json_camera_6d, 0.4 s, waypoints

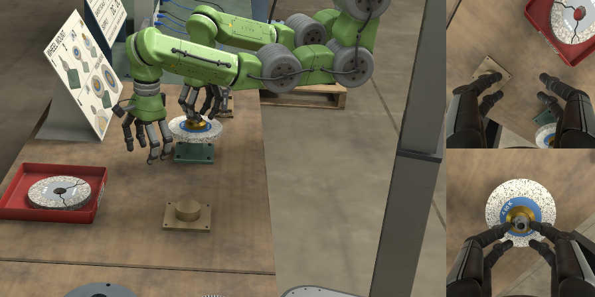R -62 -92 1854, -6 89 46, 77 -25 58, 29, tips 18 -23 147, 18 22 147, -18 22 146, -18 -22 146. L -179 5 1607, -5 89 46, -66 -38 65, 61, tips 19 39 146, 18 -39 146, -18 -39 146, -18 39 146. Base. Camera 895, 6 -89 -45
{"right": {"position": [-0.062, -0.092, 1.854], "rotation": [-0.631, -0.385, 0.673, 0.774, -0.251, 0.582], "gripper": 0.029, "thumb": [0.018, -0.023, 0.147], "index": [0.018, 0.022, 0.147], "middle": [-0.018, 0.022, 0.146], "ring": [-0.018, -0.022, 0.146]}, "left": {"position": [-0.179, 0.005, 1.607], "rotation": [-0.751, 0.266, -0.605, -0.658, -0.376, 0.652], "gripper": 0.061, "thumb": [0.019, 0.039, 0.146], "index": [0.018, -0.039, 0.146], "middle": [-0.018, -0.039, 0.146], "ring": [-0.018, 0.039, 0.146]}, "base": [0.000, 0.000, 0.000]}

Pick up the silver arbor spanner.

{"right": {"position": [-0.057, -0.098, 1.867], "rotation": [-0.998, -0.037, -0.040, -0.019, -0.459, 0.888], "gripper": 0.029, "thumb": [0.018, -0.023, 0.147], "index": [0.018, 0.022, 0.147], "middle": [-0.018, 0.022, 0.147], "ring": [-0.018, -0.022, 0.146]}, "left": {"position": [-0.179, 0.005, 1.607], "rotation": [-0.751, 0.265, -0.605, -0.658, -0.375, 0.652], "gripper": 0.062, "thumb": [0.019, 0.039, 0.146], "index": [0.018, -0.039, 0.146], "middle": [-0.018, -0.039, 0.146], "ring": [-0.018, 0.039, 0.146]}, "base": [0.000, 0.000, 0.000]}
